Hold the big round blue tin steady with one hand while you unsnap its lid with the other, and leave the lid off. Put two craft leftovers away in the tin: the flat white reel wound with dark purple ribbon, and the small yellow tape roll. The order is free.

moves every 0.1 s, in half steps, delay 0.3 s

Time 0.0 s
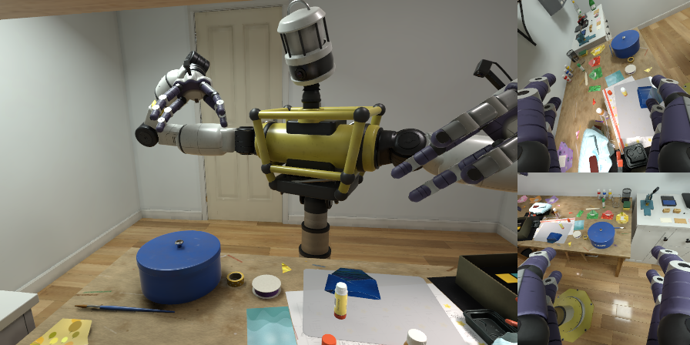C514 R440513506505564423400506498202t529383735i529616735m471616735r471384735e360534622 L574530368415552495520542588202t529617735i529383734m471383734r471617734e732551420

hold
R500496500 L500496500
R500484500e496494480 L500484500e489504491
R500468500e494482468 L501468502e484498487
R500454500e496468467 L500452500e483484486
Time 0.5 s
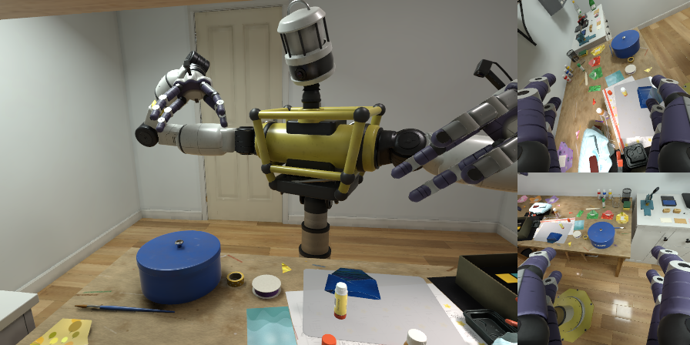C514 R440512506505564423400506498202t529383735i529616735m471616735r471384735e360534622 L574530368415552495520542588202t529617735i529383734m471383734r471617734e732551420

R501446502e496460461 L500446503e475484479
R499444498e496456461 L499444498e474482478
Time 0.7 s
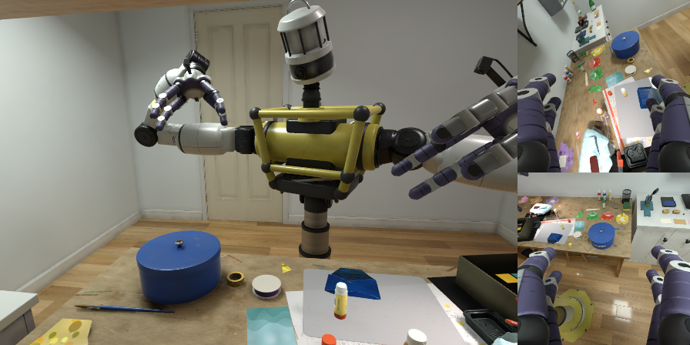C514 R440510506505563423400506498202t529383735i529616735m471616735r471384735e360534620 L574527368414552495520542588202t529617735i529383734m471383734r471617734e731552419

R500450497e497456471 L499450498e482476484
R501456502e499460483 L500456500e488474492
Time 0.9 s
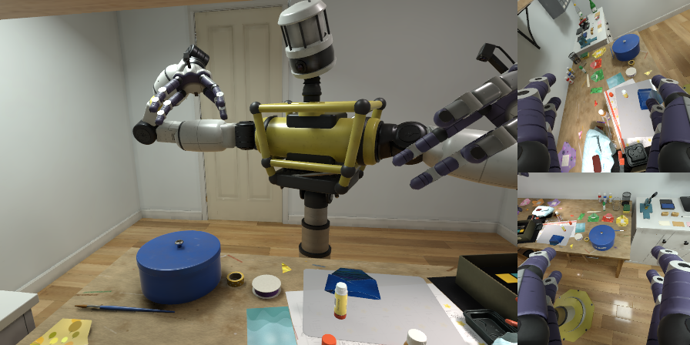C514 R440504507505563423400506498202t529383735i529616735m471616735r471384735e360531617 L574522368415552495520542588202t529617735i529383735m471383735r471617734e729550418

R500458500e498462486 L500458500e489472493
R499454498e500460484 L499456498e488472492
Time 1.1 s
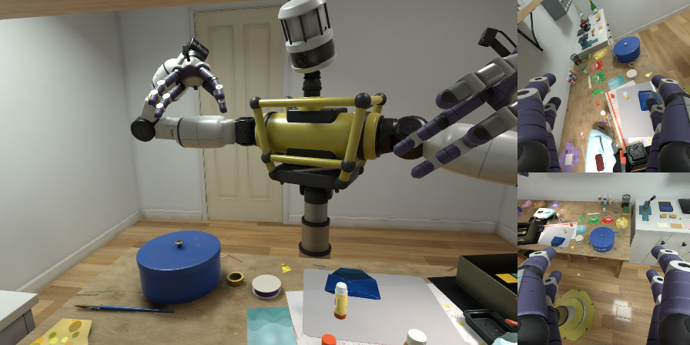C514 R440498506505563423400506498202t529383735i529616735m471616735r471384735e359526613 L574516368415552495520542588202t529617735i529383734m471383734r471617734e727548415

R500458500e500462487 L500458500e488472492
R500466500e499468490 L500466500e491478495
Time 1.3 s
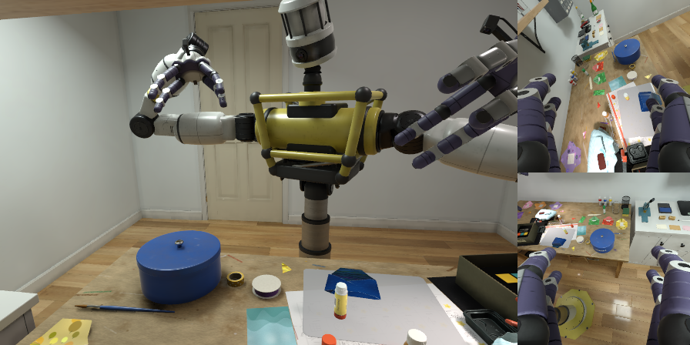C514 R440494507505564423400506498202t529383735i529616735m471616735r471384735e359522611 L574511368415552495520542588202t529617735i529383734m471383734r471617734e725545414

R502478499e499478496 L500476500e493484498
R500490497e499490496 Le493498498
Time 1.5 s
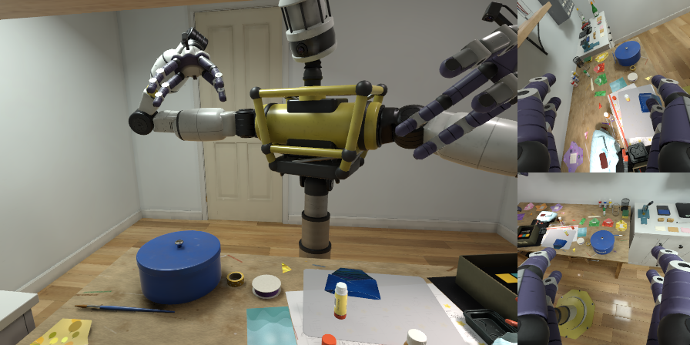C514 R440489506505564423400506498202t529383735i529616735m471616735r471384735e359518610 L574506368415552495520542588202t529617735i529383734m471383734r471617734e724542414

Re501498494
R500500500
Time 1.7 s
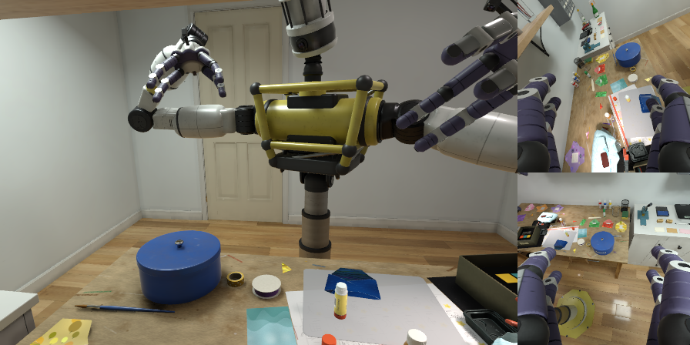C514 R440485506505564423400506498202t529383735i529616735m471616735r471384735e359514609 L574503368415552495520542588202t529617735i529383734m471383734r471617734e723540413

hold
L500498500
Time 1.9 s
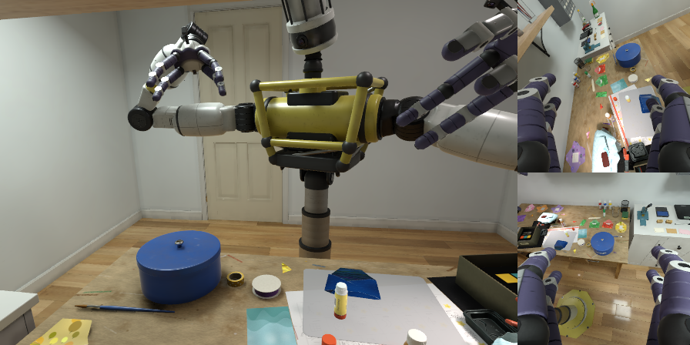C514 R440485506505564423400506498202t529383735i529616735m471616735r471384735e359513608 L574503368415552495520542588202t529617735i529383735m471383734r471617734e722539413

R497504497500498500500 L493502501e488504492
R492522481497494500500 L472510507501500494500e467510473
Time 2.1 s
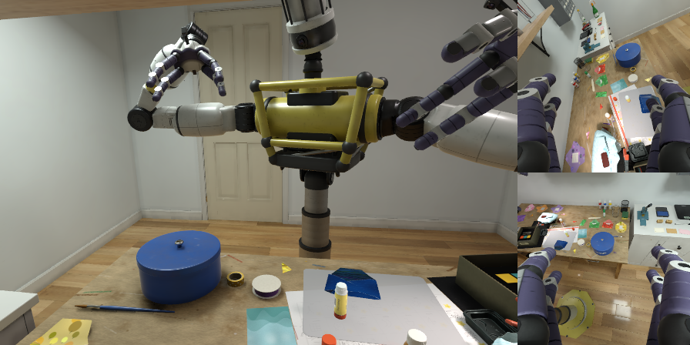C514 R440485506505564423400506498202t529383735i529616735m471616735r471384735e359513608 L574503368415552495520542588202t529617735i529383734m471383734r471617734e722540413

R486540465496488498500 L449518517501500489500e443506454
R480554454495484497500e510556575 L431524524500500484500e434498446
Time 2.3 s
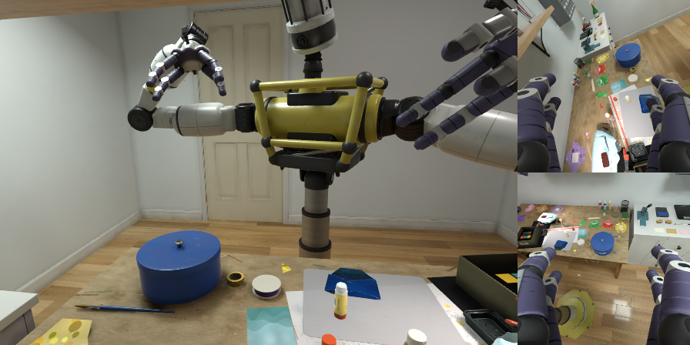C514 R440485506505564423400506498202t529383735i529616735m471616735r471384735e359513608 L574503368415552495520542588202t529617735i529383734m471383734r471617734e722540413

R479556450492482496500e518538615 L427524525500502484500
R481556453492482496500e523518627 L429524528500502484500
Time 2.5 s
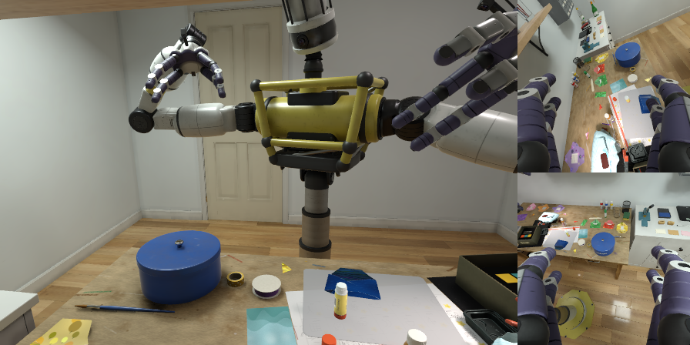C514 R440488504507563423400506495202t529383735i529616735m471616735r471384735e359515610 L571504369416554495521541588202t529617735i529383734m471383734r471617734e719541410

R479556450489482496500e526516612 L428526523501500483500
R476558447489482496500e522522586 L424528525501500483500
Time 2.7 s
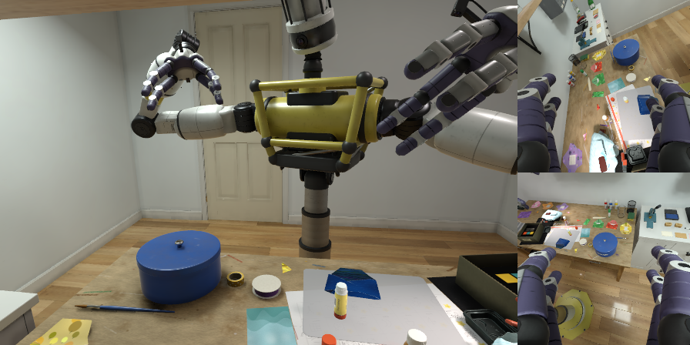C514 R438494498513562423401507488202t529383735i529616735m471616735r471384735e360521615 L563507372419559495524540589202t529617735i529383735m471383735r471617734e712541405

R476562447489482496500 L420530526500502482500
R474568441489482496500 L414532528500502482500
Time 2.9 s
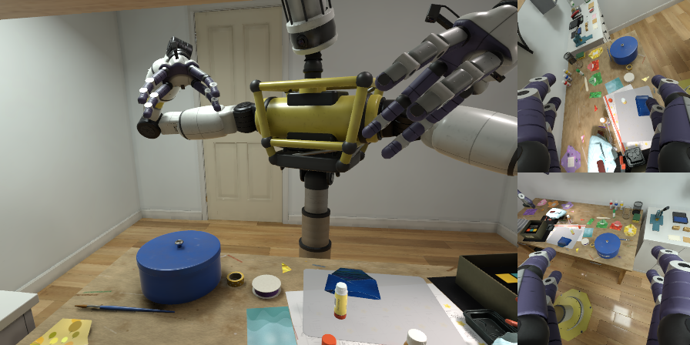C514 R436500493519561423402507481202t529383735i529616735m471616735r471384735e361524625 L556510374423564496526538589202t529617735i529383735m471383735r471617734e704541399

R473578434488480495500 L407536529500502479500
R471580431488478495500 L402536532500502479500
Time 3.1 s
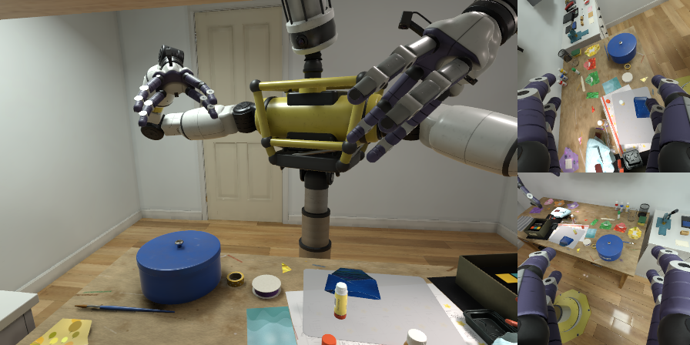C514 R434506487526559423404508474202t529383735i529616735m471616735r471384735e363526632 L548513377427568496529536589202t529617735i529383735m471383735r471617734e694540393

R471582428488478495500 L399536535500500479500
R469580429489480496500 L399538532499500480500
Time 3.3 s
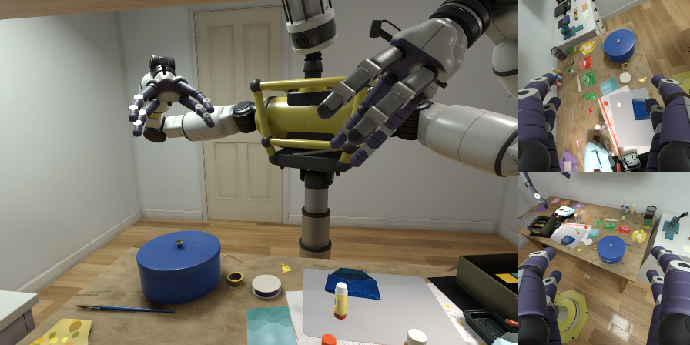C514 R432514481532556424406508466202t529383735i529616735m471616735r471384735e364531634 L539517380432574497532533589202t529617735i529383735m471383735r471617734e683539388

R471582428489480496500 L399536535499502480500
R471582428491480495500 L400536534500502479500e385464484
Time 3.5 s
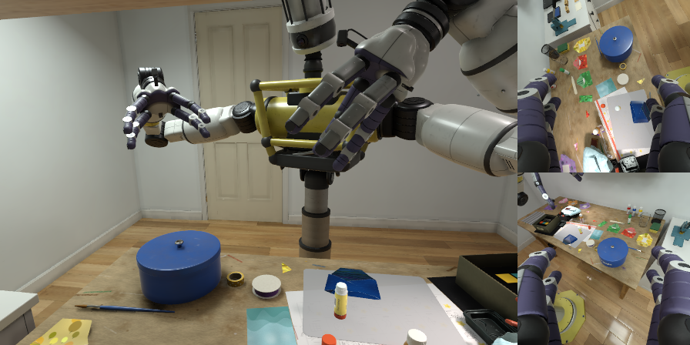C514 R430522474541553425410508457202t529383735i529616735m471616735r471384735e365538633 L529522383439579498535530589202t529617735i529383735m471383735r471617734e669537383

R471586425492480496500 L399538535500500479500e390446490
R472582427490480498500 L400538534500500482500e405440496
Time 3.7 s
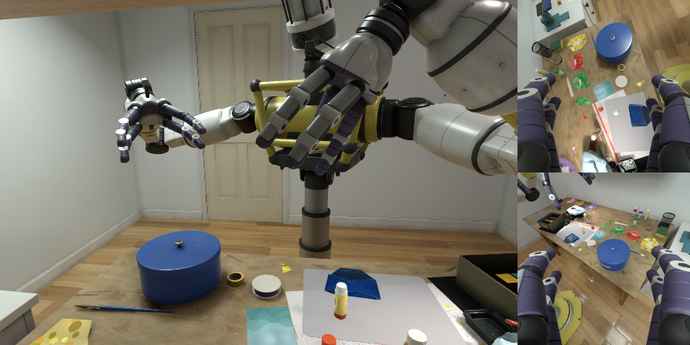C514 R427530466548549428415508448202t529383735i529616735m471616735r471384735e365546628 L518526387446584498538527589202t529617735i529383735m471383735r471617734e655534379

R475580427490480498500 L400536534499500483500e408436502
R477586426492480496500 L399540532500500482500e400438508
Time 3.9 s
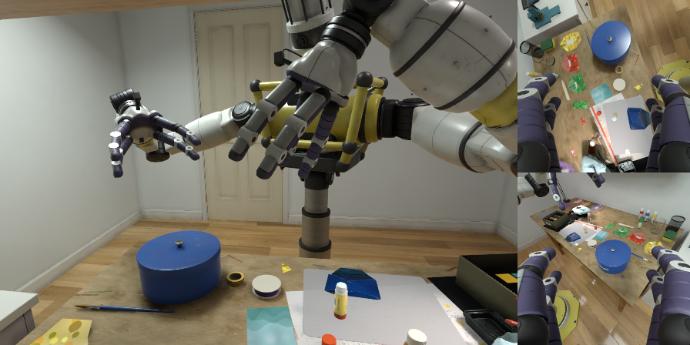C514 R424539458556546431420508440202t529383735i529616735m471616735r471384735e367556621 L508530390454589499540522589202t529617735i529383735m471383734r471617734e642530378

R481588425493480498500 L396540532500502482500e387456514
R489586428493482498500 L402540532502502483500e391460523
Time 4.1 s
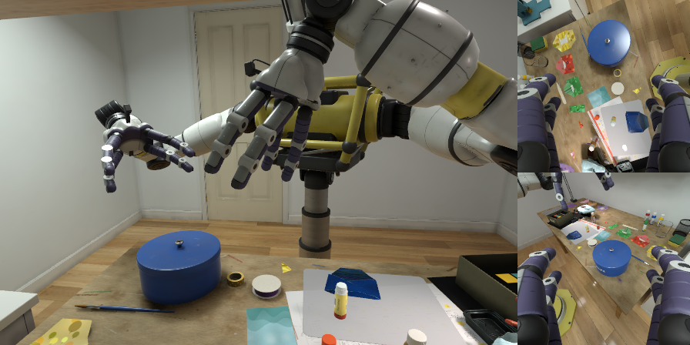C514 R421549449565542436428506431202t529383735i529616735m471616735r471384735e370568608 L495535395463593499543518589202t529617735i529383735m471383735r471617734e625519377

R501584426492482499500 L402540532500500484500e392446530
R509586430492482499500 L402546530497500484500
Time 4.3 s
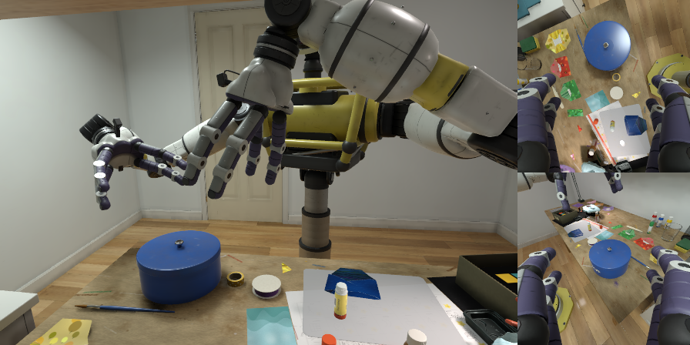C514 R420556443570539440433506426202t529383735i529616735m471616735r471384735e371572603 L487539398470595499544515589202t529617735i529383735m471383735r471617734e618515378

R520580439494482499500 L406552531499502483500
R528564453496486501500 L411564530500500484500e394488547
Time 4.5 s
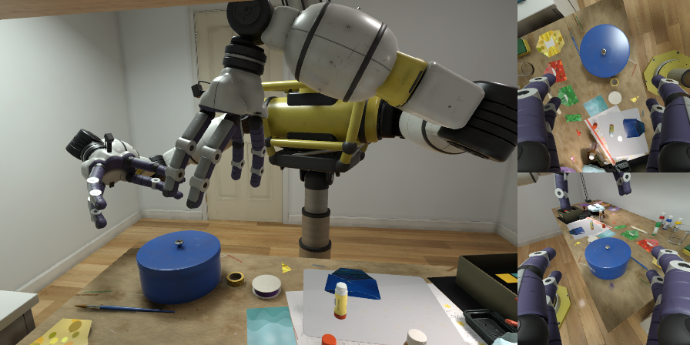C514 R419565436576536445440504420202t529383735i529616735m471616735r471384735e375578592 L477543401478597501546510588202t529617735i529383735m471383735r471617734e605511381

R527542470497492503500 L424568524498500486500e411482546
R515518487 L449564517497500490500e440490534
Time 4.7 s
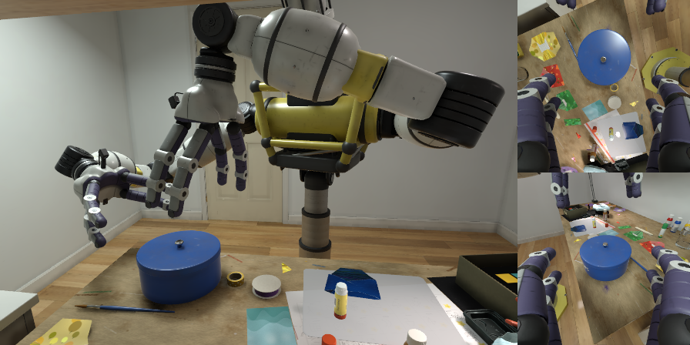C514 R421574429581533451448502415202t529383735i529616735m471616735r471384735e379583581 L467548405486599501547506588202t529617735i529383735m471383735r471617734e592506385

L474552509498500494500
L490528501
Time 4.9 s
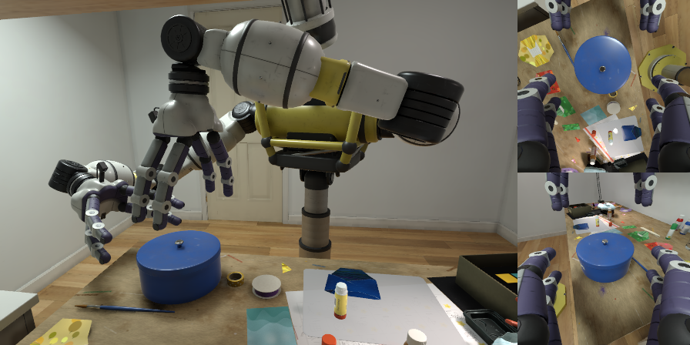C514 R424580425584531456453501412202t529383735i529616735m471616735r471384735e382586573 L458556408494600502547501588202t529617735i529383735m471383735r471617734e579504391

hold
hold
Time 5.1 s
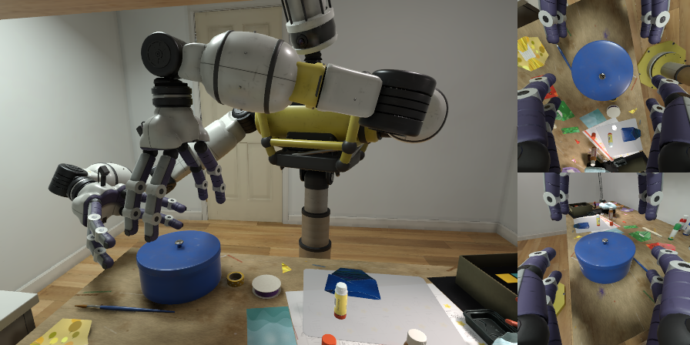C514 R425582424584531456454500411202t529383735i529616735m471616735r471384735e384586571 L454562409500600501547499588202t529617735i529383735m471383735r471617734e570502396

hold
hold
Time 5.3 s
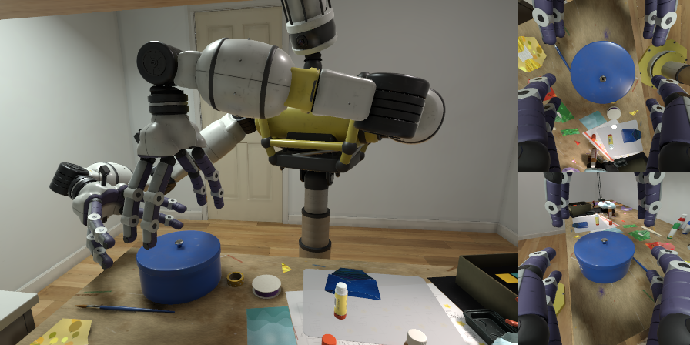C514 R425581424583532455453500412202t529383735i529616735m471616735r471384735e383586572 L453564409500600501547499588202t529617735i529383735m471383735r471617734e568503398

R517516489 L498514501
R536534478 L496526501
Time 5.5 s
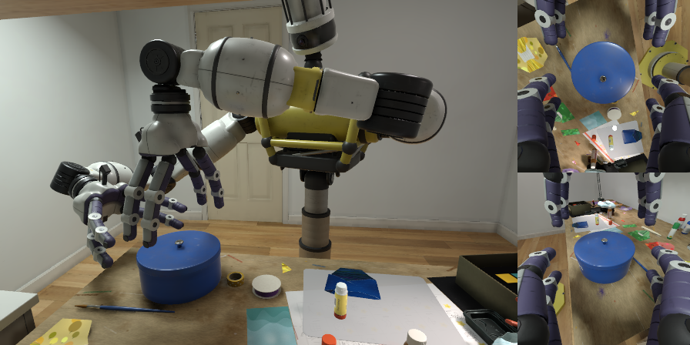C514 R425581424583533455452500412202t529383735i529616735m471616735r471384735e383586572 L453564409499600500547500588202t529617735i529383735m471383735r471617734e569503397

R557548465 L494538500
R564544462 L495534497501500502500
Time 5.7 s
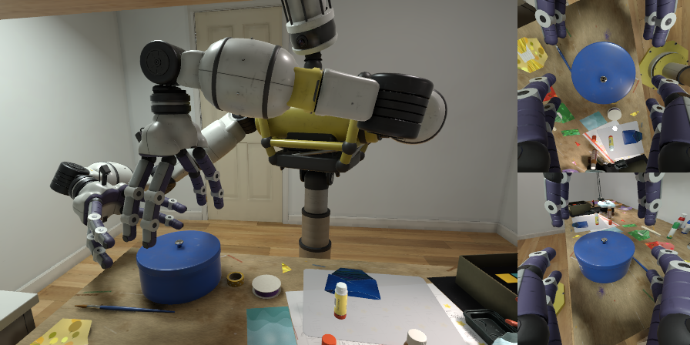C514 R425582424583532455452500412202t529383735i529616735m471616735r471384735e383586572 L453564409499600501547500588202t529617735i529383735m471383735r471617734e569504397

R563534466500500500500 L497520500
R551522473
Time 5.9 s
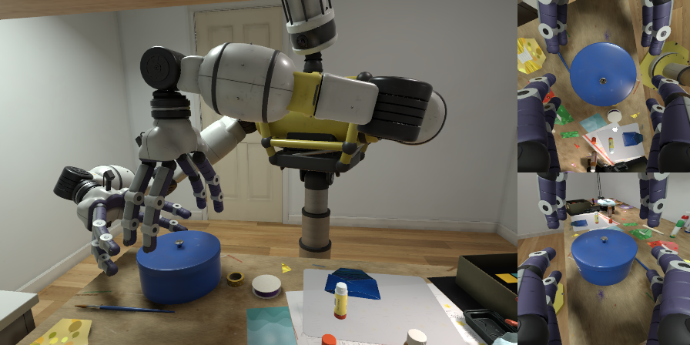C514 R430586421583533455453500412202t529383735i529617735m471616735r471384735e385588571 L452568409499600501547500588202t529617735i529383735m471383735r471617734e569505397

R537514479
R527510485
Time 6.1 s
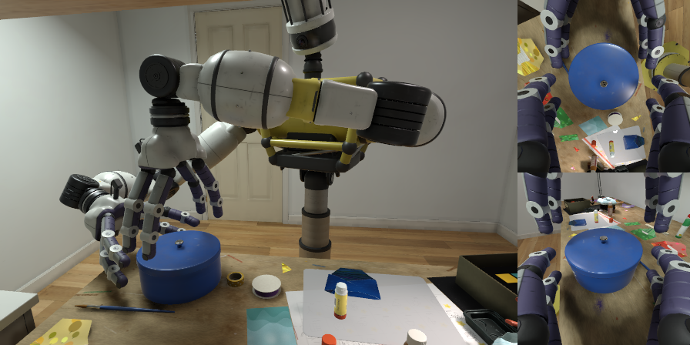C514 R437591417584532456453500412202t529383735i529616735m471616735r471384735e388591568 L452571409499600501547500588202t529617735i529383735m471383735r471617734e569507397

R515506493
hold
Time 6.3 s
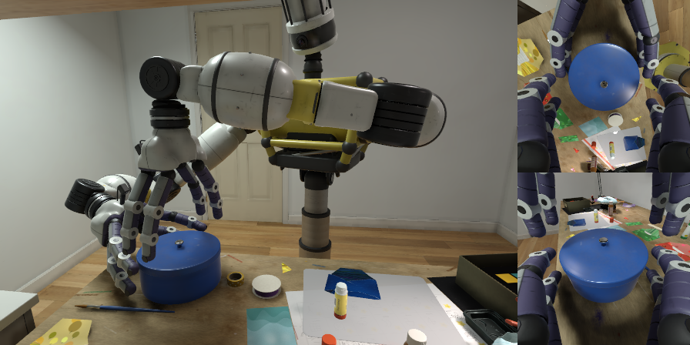C514 R442593414584532456453500412202t529383735i529616735m471616735r471384735e390593565 L452571409498600501547500588202t529617735i529383735m471383735r471617734e569508397

hold
hold
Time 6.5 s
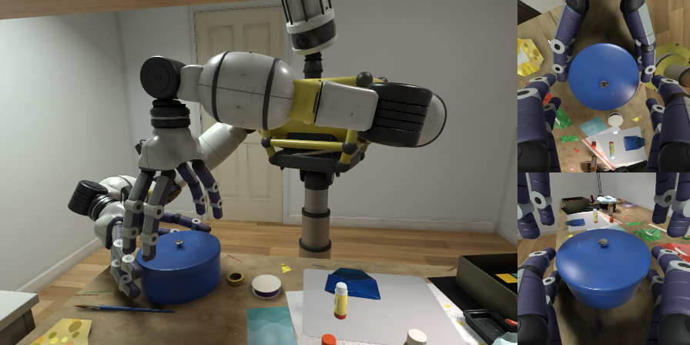C514 R445594413583533456453500412202t529383735i529616735m471616735r471384735e391594564 L452571409498600501547500588202t529617735i529383735m471383735r471617734e569508396

hold
Rt500479489i500517492m500497500r500503500
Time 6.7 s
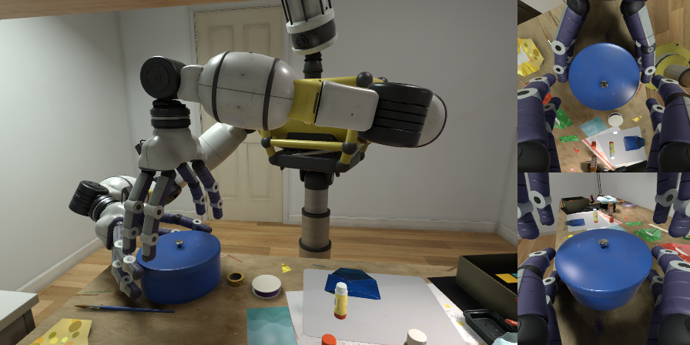C514 R445594413583532455453500412202t529383735i529617735m471616735r471384735e391594564 L452571409498600501547500588202t529617735i529383735m471383735r471617734e569508396

Rt500475486m500484505r500516505
Rt500475485i500517492m500484505r500516505
Rt500481487i500517491m500485504r500515504
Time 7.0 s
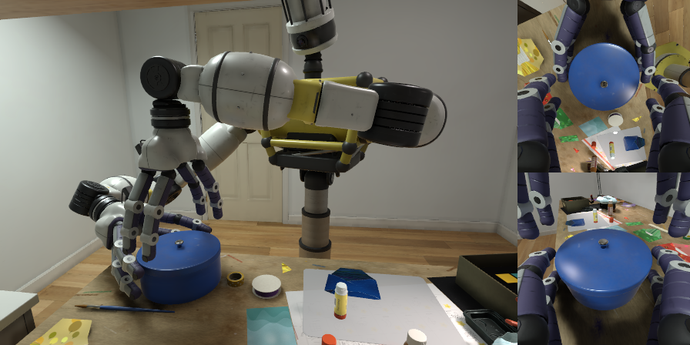C514 R445594413583532455453500412202t529383735i529616735m471616735r471384735e391594564 L452571409498600501547500588202t529617735i529383735m471383735r471617734e569508396

Ri500516490m500490502r500510502
Rt500492494i500516489m500488502r500512502
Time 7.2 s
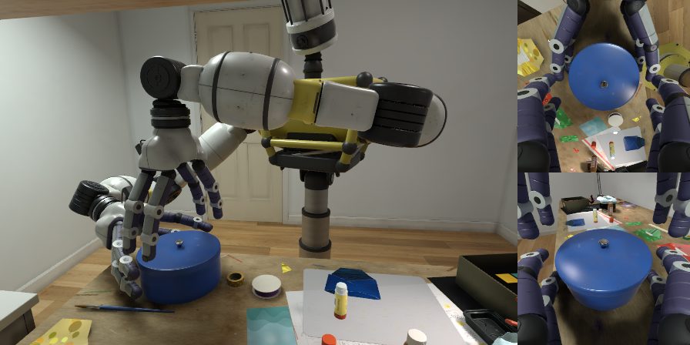C514 R445594413583532455453500412202t529365725i529629729m471611736r471389736e391594564 L452571409498600501547500588202t529617735i529383735m471383735r471617734e569508396

Rt500495496i500516489
Rt500495496i500514490
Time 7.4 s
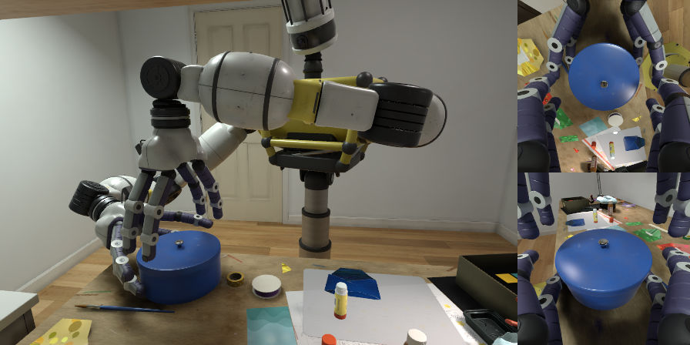C514 R445594413583532455453500412202t529353717i529638725m471604738r471396738e391594564 L452571409498600501547500588202t529617735i529383735m471383735r471617734e569508396

Ri500510492
hold
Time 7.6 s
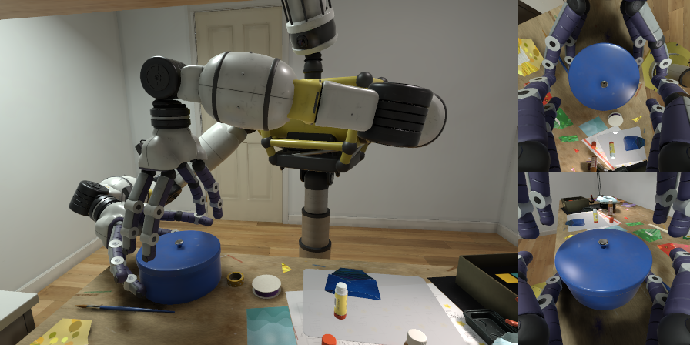C514 R445594413583532455453500412202t529346712i529648718m471604738r471396738e391594564 L452571409498600501547500588202t529617735i529383735m471383735r471617734e569508396

hold
L500520500
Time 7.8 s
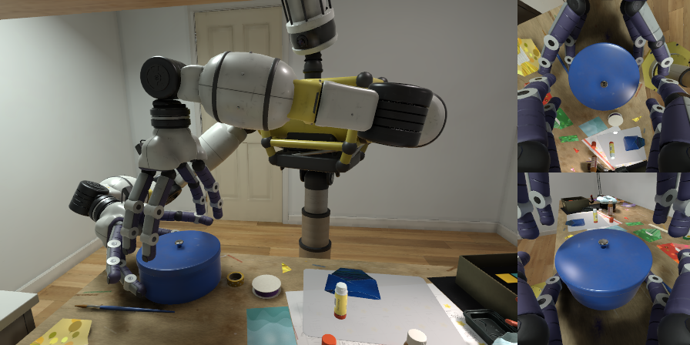C514 R445594413583532455453500412202t529343710i529659711m471604738r471396738e391594564 L452571409498600501547500588202t529617735i529383735m471383735r471617734e569508396

L502542499
L503556500
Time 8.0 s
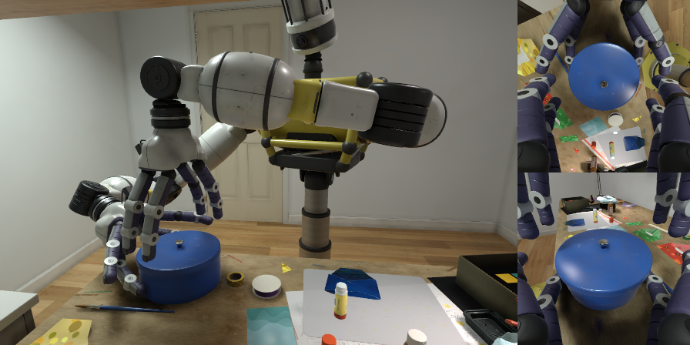C514 R445594413583532455453500412202t529341708i529663707m471604738r471396738e391594564 L452571409498600501547500588202t529617735i529383735m471383735r471617734e569508396

L501552502
R500500500 L500542503
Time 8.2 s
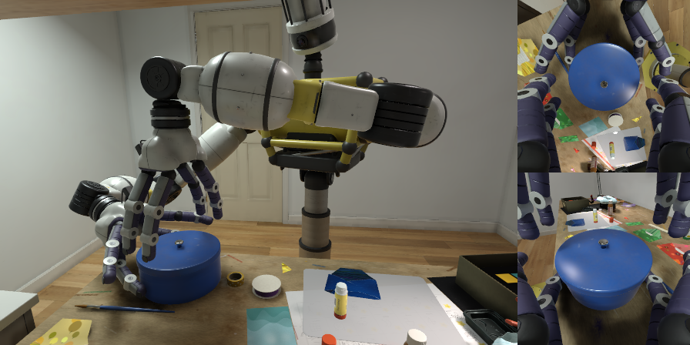C514 R445594413583532455453500412202t529341708i529664706m471604738r471396738e391594564 L452572409498600501547500588202t529617735i529383735m471383735r471617734e569508396

L500530500
L499516498
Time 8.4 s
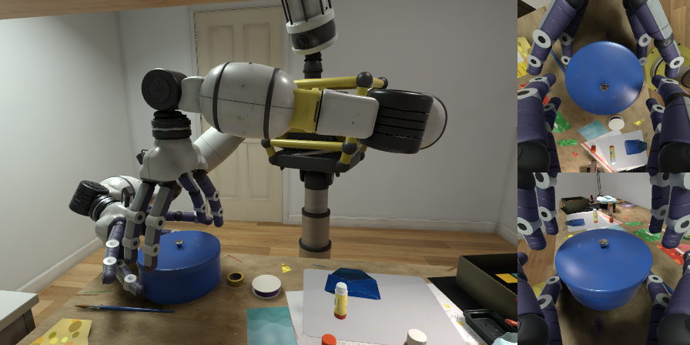C514 R445594413583532455453500412202t529341708i529664706m471604738r471396738e391594564 L452578409498600501547500588202t529617735i529383735m471383735r471617734e570511396

hold
L500500500
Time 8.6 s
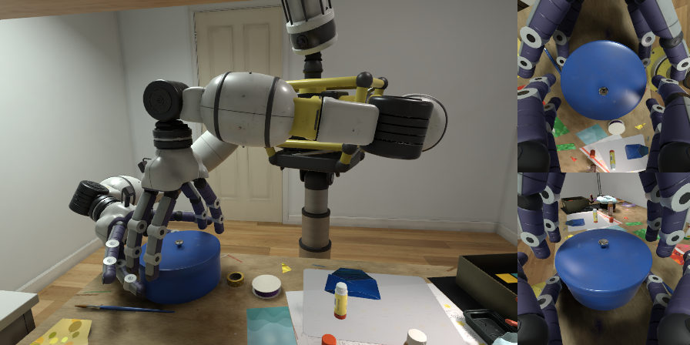C514 R445594413583532455453500412202t529341708i529664706m471603738r471396738e391594564 L452584409498600501547500588202t529617735i529383735m471383735r471617734e570515395

hold
L500500500499500498500t500494500i500506500m500506500r500494500
